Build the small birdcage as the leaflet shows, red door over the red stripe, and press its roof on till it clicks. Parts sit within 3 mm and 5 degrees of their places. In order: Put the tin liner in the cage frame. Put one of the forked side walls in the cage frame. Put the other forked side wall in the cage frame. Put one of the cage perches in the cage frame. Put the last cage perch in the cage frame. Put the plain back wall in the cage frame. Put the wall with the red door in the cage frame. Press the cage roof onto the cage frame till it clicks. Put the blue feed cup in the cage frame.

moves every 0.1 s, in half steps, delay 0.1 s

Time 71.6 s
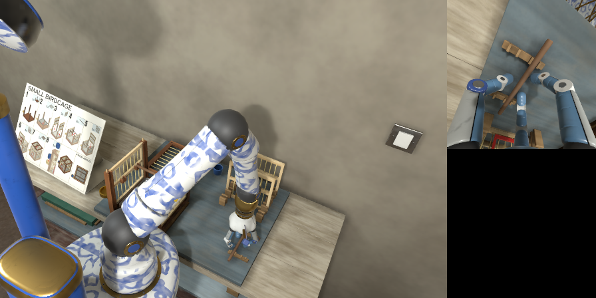C540 R537768444500600499410500544034t500475647i522513647m478512647e514630420

hold
hold
Rt500506501i495497501m504498501
Rt500508501
Rt500509500i495497500m505497501
Rt500511497i494497498m506496499
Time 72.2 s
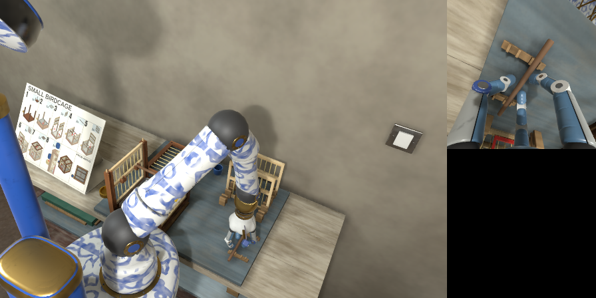C540 R537768444500600500410500544025t500481648i518511648m481511648e514630421

Rt500512496i495497498m505497499
Rt500512496i493495498m504497499
Rt500511497i494494498m506496498
Ri495492498m507493497
Rt500509496i495490496m507491496
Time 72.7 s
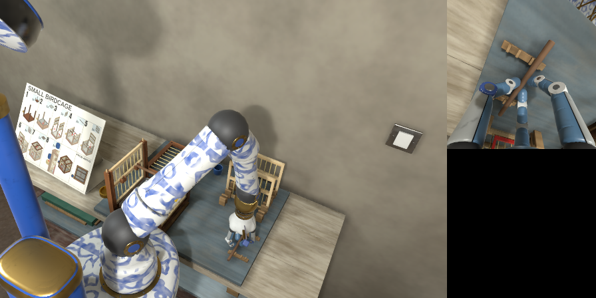C540 R538768444500600500410500544014t500489647i513510648m486511648e514630421

Ri495488495m506489495
Ri496488495m505488495
Rm504489495
R500498500
R500486500
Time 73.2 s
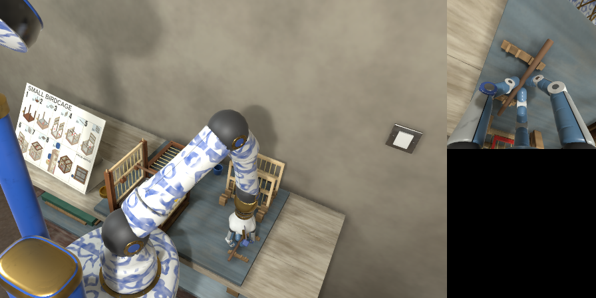C540 R537768444500600500410500544012t500487648i513508647m488508646e514630421

R500468500
R490446503500506500500
R477430508501514502500
R458422515501522502500
R443420521498526501500
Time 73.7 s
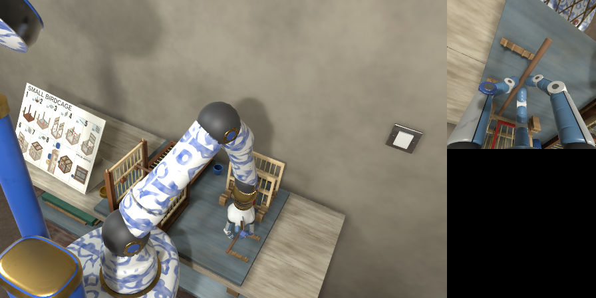C540 R534756445500600500414500550012t500487648i513507646m488507646e508623417

R433422524498530501500
R428424527499532503500
R426426528499534503500
R426428528498536501500
R425430529498538501500
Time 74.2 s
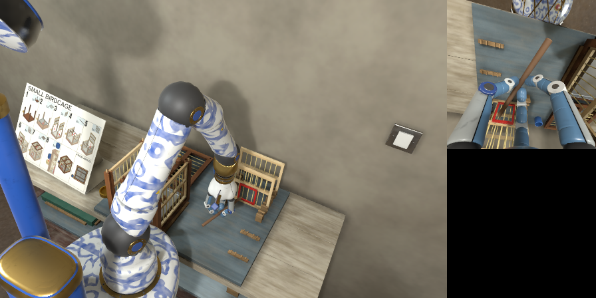C540 R517736452500600499431501572012t500487648i513507646m488507646e488610412

R425434529501538502500
R425436529501536502500
R422440529499536503500
R418444531499538503500
R416448530499538503500
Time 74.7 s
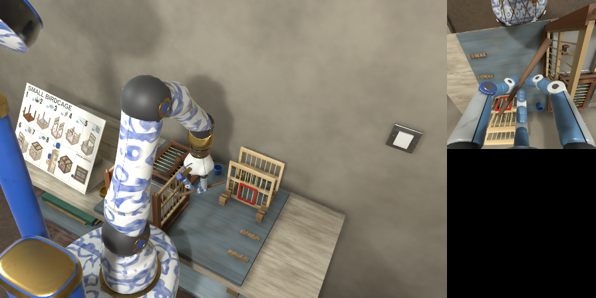C540 R497719460500600499459501591012t500487648i513507646m488507646e471603405

R411454530499538503500
R405460531499536503500
R402472533501536502500
R399482533501534502500
R398498531499532503500
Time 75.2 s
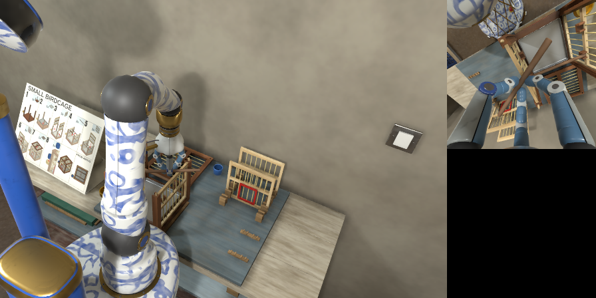C540 R474709468500600499491501600012t500487648i513507646m488507646e463602400

R401514529499530503500
R417530524501526502500
R437538518501520502500
R460536511501512502500
R480530505501506502500
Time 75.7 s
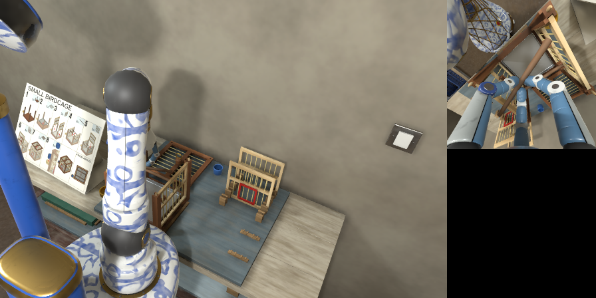C540 R453715474500600499513501599012t500487648i513507646m488507646e462604408

R493516500501504502500
hold
R500500500
hold
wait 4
R501514502
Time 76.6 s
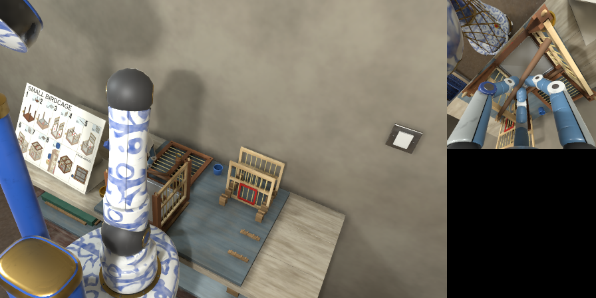C540 R451718474499600499516501599012t500487648i513507646m488507646e462604411

R501530502500502500500
R501546502499504498500
R501550502499508498500
R501542502500516500500
R501530502500524500500
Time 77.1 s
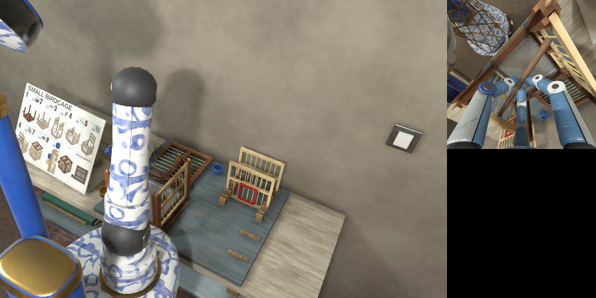C540 R451726475500600498519502598012t500486648i513507646m488507646e463607418

R503522501502528499500
R501520502502528499500
R501520502501524502500
R503520501501522502500
R502518499500514500500
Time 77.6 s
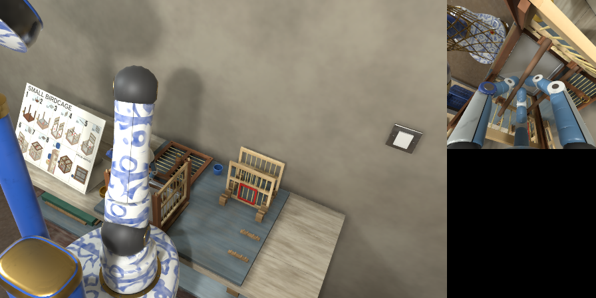C540 R452733475500600499540501592012t500486648i513507646m488507646e463609423

R500516500500506500500
R500510500500502500500
hold
hold
hold
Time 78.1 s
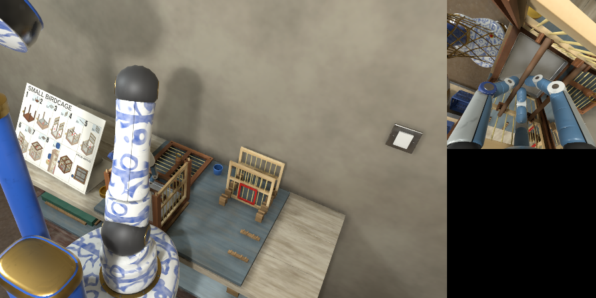C540 R452736475499600499547502589012t500486648i513507646m488507646e463610425

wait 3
R500504500
R500508500
R500512500
R500514500502500499500
R500512500
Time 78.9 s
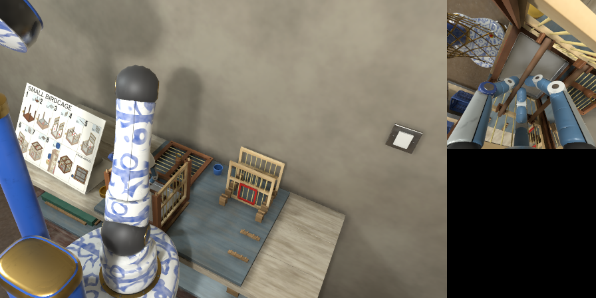C540 R452738475499600499546502589012t500486648i513507646m488507646e463611427

R500510500
hold
hold
hold
Rt500509496i500501500m499501501
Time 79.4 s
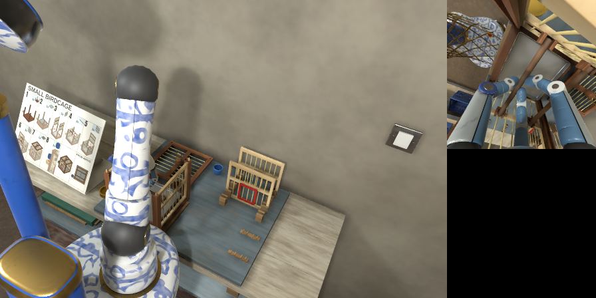C540 R452740475500600499546501589012t500486648i513507646m488507645e463611428

Rt500503499i500501500m499500500
Rt500499500
Rt500498500i501499499m499499499
Rt500498500i502499500m498500500
Rt500498500i503500500m497500500
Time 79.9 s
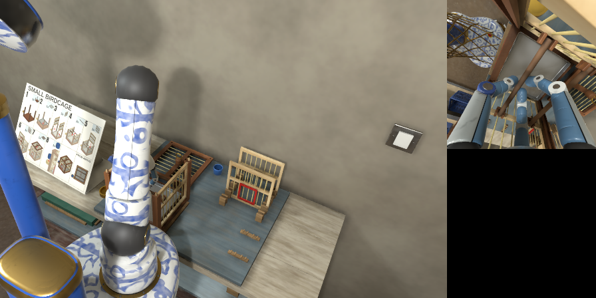C540 R452740475500600499546501589015t500484648i513508646m487508645e463611428

R501500502t500493499i506502500m494502500
Rt500489498i510505500m490505500
Rt500492499i507504501m492505501
Ri503503500m496503501
Ri500501500m500500501
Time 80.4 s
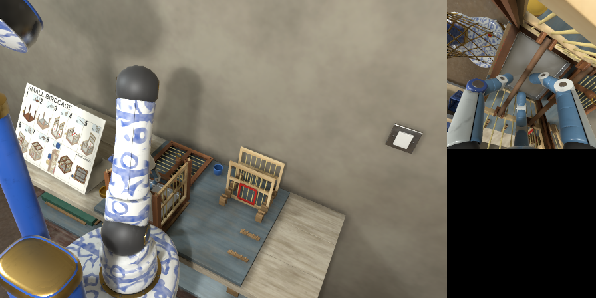C540 R452740475500600499546501589035t500474647i522512647m478513646e463611428

Rt500501500
R500496500t500503499i498499500
R500480500t500504499i497498499m503498499
R501462502t500509497i490494496m510494496
R510440506t500501500i499499500m502499500
R525428511t500498501i502501501m499501501
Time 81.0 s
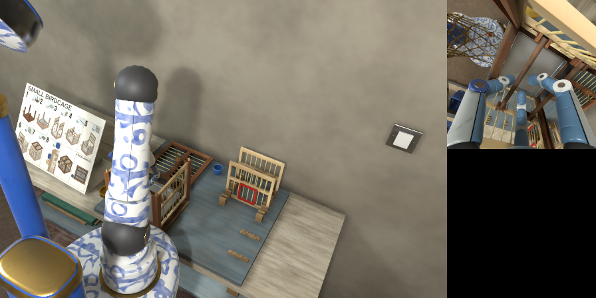C540 R452734476500600500546500589022t500481645i516509644m484509645e463610425

R551428521
R573434532
R589446539
R597456541m499500500
R601466539
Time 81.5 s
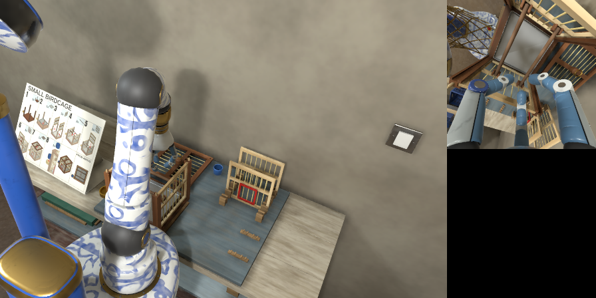C540 R469718483499600500546501589029t500477647i520511646m481511646e466606417

R602472538
R606480536
R606486536500498500500
R608490535
R608492535
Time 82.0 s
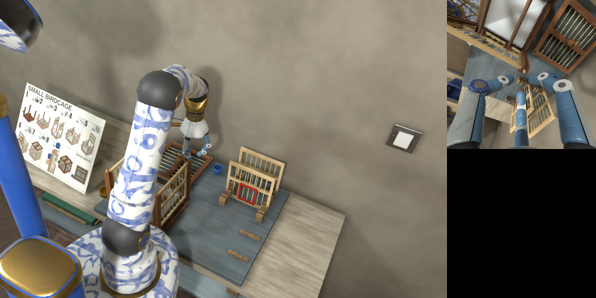C540 R496712492498600499546502589030t500477647i520511646m480511646e475610423

R607496533
R605500534
R606502536
R606504536
R606508536501498497500
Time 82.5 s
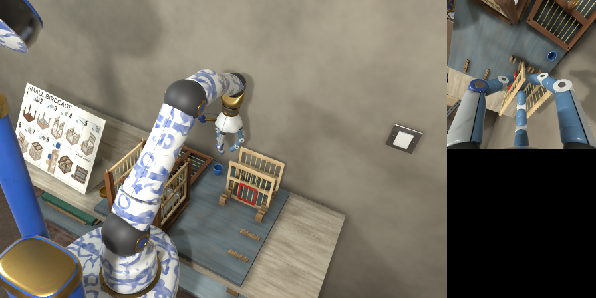C540 R524711501498600499546502589030t500477647i520511646m480511646e489620432

R604510537
R603516540
R598522538502500499500
R583528533
R564532528
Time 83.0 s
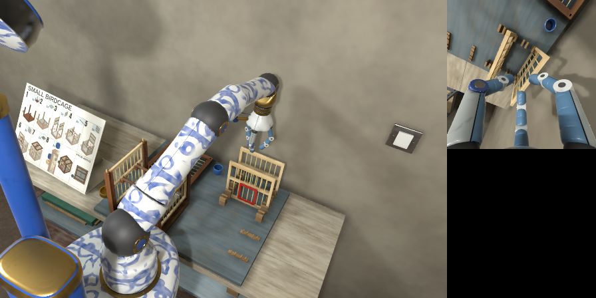C540 R551715510498600498545502589030t500477647i520511646m480511646e503641444

R540532518
R519530510
R506516503
R501506502
R501500502
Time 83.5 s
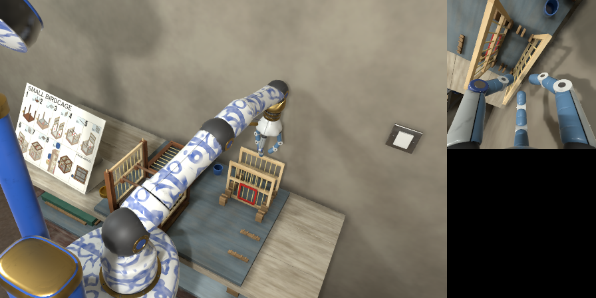C540 R558722513499600499545502589030t500477647i520511646m480511646e509658449

hold
hold
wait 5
R500510500
R498522501
R498532501
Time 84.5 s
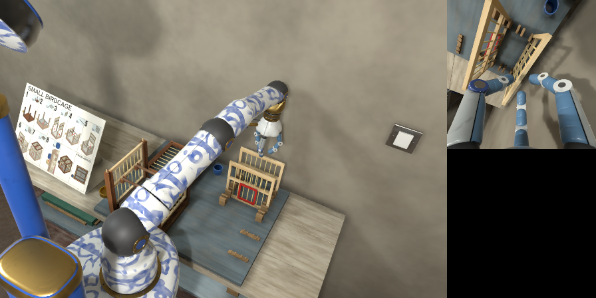C540 R558723514499600499545501589030t500477647i520511646m480511646e509658450

R498532501
R500524500
R500516500
R500508500
hold
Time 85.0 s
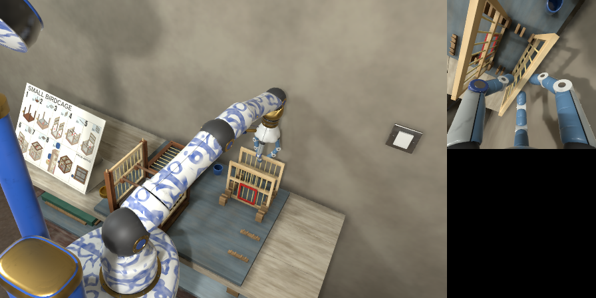C540 R558729514499600499545501589030t500477647i520511646m480511646e509659450

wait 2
Rt500510499i495497500m505497500
Rt500511499
Rt500512498
Rt500513497i498499500m502499500
Rt500513496
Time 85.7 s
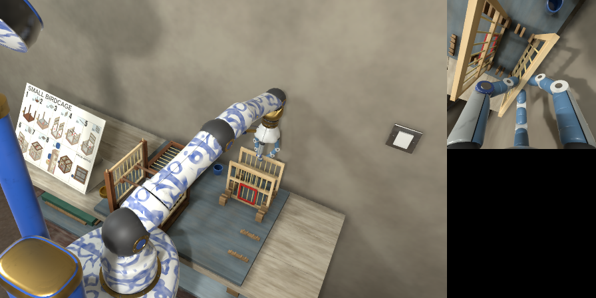C540 R558730514499600499545501589017t500487646i516509646m484509647e509659450

Rt500512497i498498501m502498500
Rt500513495i497495500m502495499
Rt500514494i496492499m503493498
Ri496490498m503490497
Ri496488496m504488496
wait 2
R500484500
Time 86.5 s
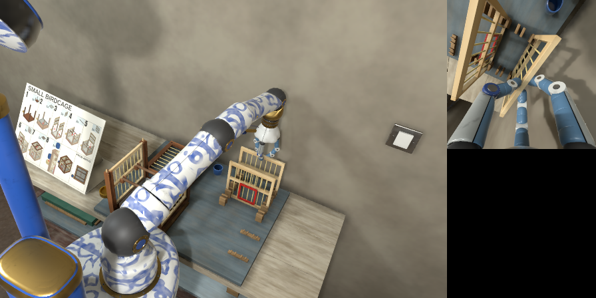C540 R558729514499600499545501589014t500492647i515510648m484510647e509658450

R500464500
R500440500
R495426499
R477420500
R452420500
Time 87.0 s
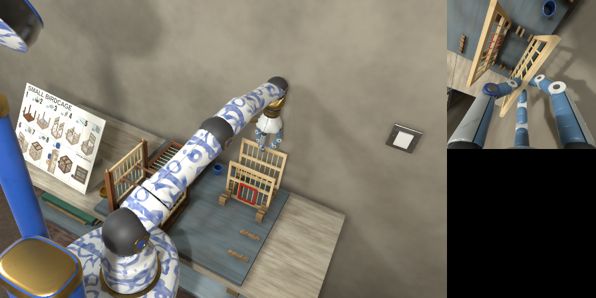C540 R557717514499600499545501589014t500492647i515510648m484510647e509657449

R431422500
R419428500
R415432500
R415434500
R414432499
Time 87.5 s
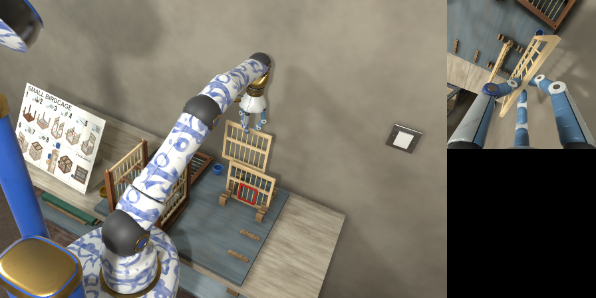C540 R538698514500600499545501589014t500492647i515510648m484510647e498638445

R413434497
R414434494
R413434492
R412436491
R410440487
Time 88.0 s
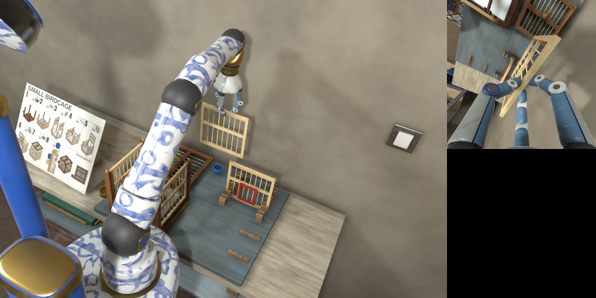C540 R516680514500600499545501589014t500492647i515510648m484510647e486624439

R408446484
R406454480
R401464476
R398474475
R398486475
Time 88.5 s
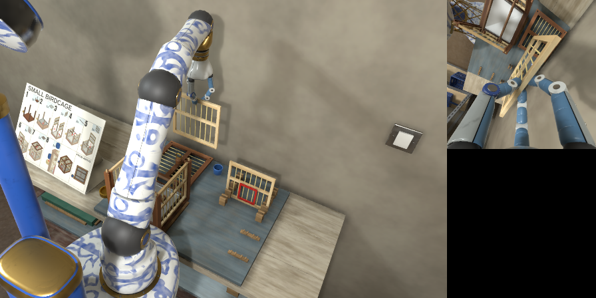C540 R491669509500600499545501589014t500492647i515510648m484510647e474615431

R404500477
R420514481
R441522485
R465526490
R481526495
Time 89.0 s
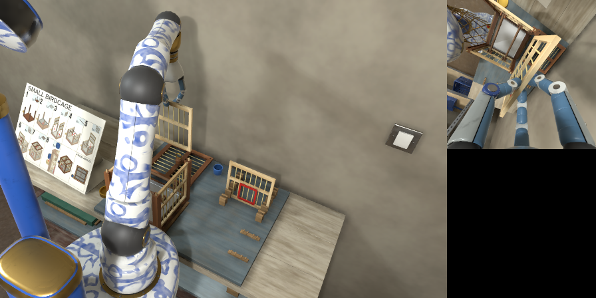C540 R470671504500600499545501589014t500492647i515510648m484510647e466609424

R494516497
hold
hold
hold
hold
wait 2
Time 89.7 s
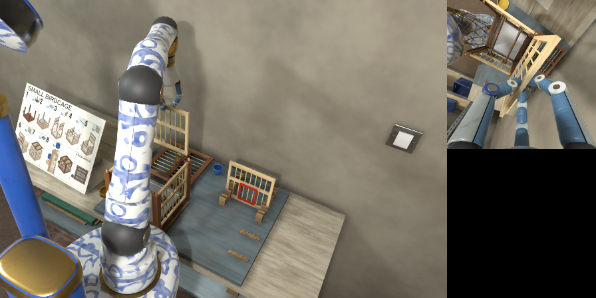C540 R469674504499600499545501589014t500492647i515510648m484510647e466609423

R498510501
R499518503501500502500
R499520503
R500516500
R499510498
hold
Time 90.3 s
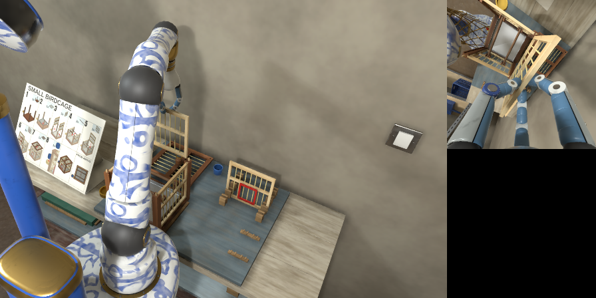C540 R469678504499600499545501589014t500492647i515510648m484510647e466609423

hold
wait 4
R500502500
R500506500
R500510500
R502516499
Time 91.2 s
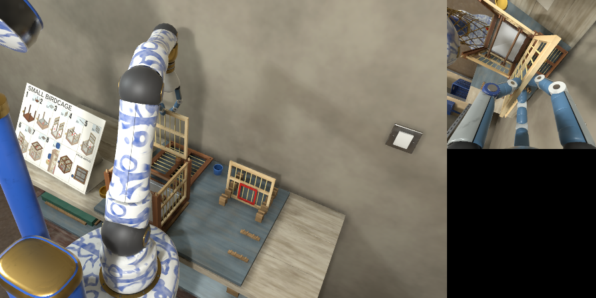C540 R468679504499600499545501589014t500492647i515510648m484510647e466609423

R501530497
R500544500
R500554500
R500560500
R501570497
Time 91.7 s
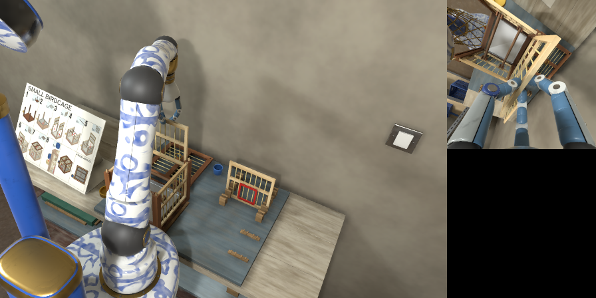C540 R468689504499600499545501589014t500492647i515510648m484510647e466610424

R499580498
R500584500
R500586500
R502584499
R502578499
